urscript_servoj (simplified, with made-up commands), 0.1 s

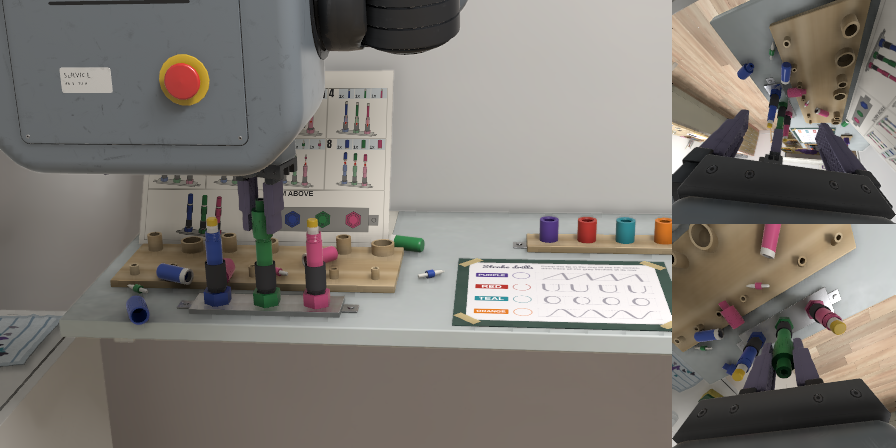R joints 101 7 -115 111 -64 2 29, 361 -2 132, 1 1 -100, -30 -96 -1, 27. L joints 97 53 -109 95 -63 39 22, 456 216 200, -26 -55 -79, 90 -43 0, 94. Torso joints 607. Base. Camera -1018 -364 621, 93 17 -33, 17 -98 -4
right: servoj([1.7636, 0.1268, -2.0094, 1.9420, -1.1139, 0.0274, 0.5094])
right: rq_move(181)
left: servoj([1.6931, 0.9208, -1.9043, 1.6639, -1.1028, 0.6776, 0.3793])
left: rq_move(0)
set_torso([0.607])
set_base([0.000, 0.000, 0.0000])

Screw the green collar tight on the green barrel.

right: servoj([1.7089, 0.1445, -1.9541, 1.9281, -1.1842, 0.0052, 0.9493])
right: rq_move(203)
set_base([0.000, 0.000, 0.0001])
